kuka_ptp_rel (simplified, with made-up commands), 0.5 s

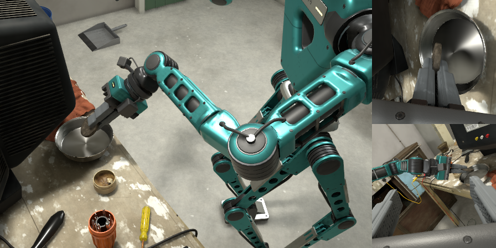R joints 34 42 -7 82 -55 85 -43, 497 -236 255, 13 99 -7, 91 -15 -39, 94. L joints 64 26 -78 94 -160 78 -11, 601 107 85, 74 10 -67, -65 -12 -75, 7. Torso joints 157. Camera 524 759 721, -15 -70 -70, -99 14 8

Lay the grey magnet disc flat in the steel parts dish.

R: PTP_REL {A1 0.06, A2 -0.04, A3 -0.04, A4 -0.12, A5 -0.01, A6 0.04, A7 -0.03}
L: PTP_REL {A1 -0.12, A2 -1.21, A3 -0.74, A4 -2.58, A5 -0.78, A6 -1.25, A7 -0.44}
L: GRIP(0.3)
